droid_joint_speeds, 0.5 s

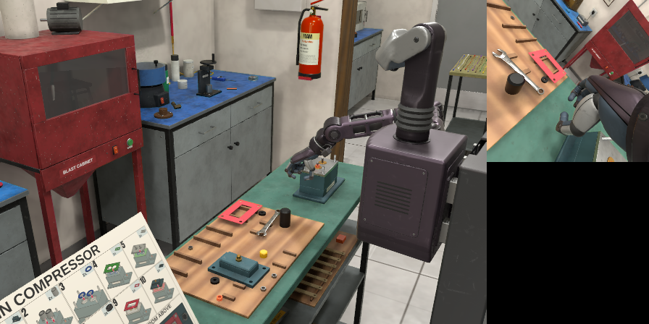R joints 71 81 -86 106 75 -41 13, 470 -343 120, -1 -1 -100, 96 29 -1, 14, tips 14 21 91, 15 58 91, 5 36 62, -8 34 55, -18 33 50. Torso joints 735. Base. Camera -192 895 775, 54 -75 -39, -81 -58 0

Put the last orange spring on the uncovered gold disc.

[-0.04, -0.39, -0.11, 0.56, -0.96, -0.43, 1.30, 0.83, 0.000, 0.000, 0.000, 0.000, 0.000, 0.000, 0.000, 0.000, 0.000, 0.000, 0.000, 0.000, 0.000, 0.000, 0.000, 0.000, 0.000, 0.000, 0.000]
